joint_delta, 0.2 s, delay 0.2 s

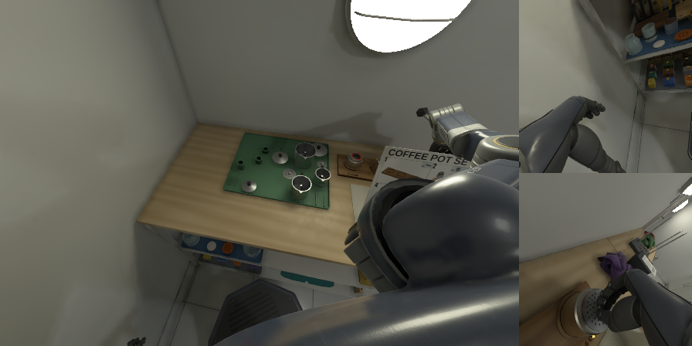R joints 82 85 -115 31 71 -59 67, 254 -837 909, -10 2 -100, -27 -96 1, 1, tips 16 38 124, 24 56 125, 6 52 124, -10 42 56, -22 42 51. L joints -35 -54 21 76 12 9 20, 140 363 601, 0 0 -100, -100 -10 0, 96, tips 15 12 123, 21 -106 124, 4 -106 125, -13 -107 122, -28 -104 102. Torso joints 604. Base. Camera 99 -31 1457, 55 -25 -80, -41 -91 0

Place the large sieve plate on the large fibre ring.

R483493506471502499487499t501513495i498491496m500498499r499500501l500500500 L500500500501500500500500 B500500500
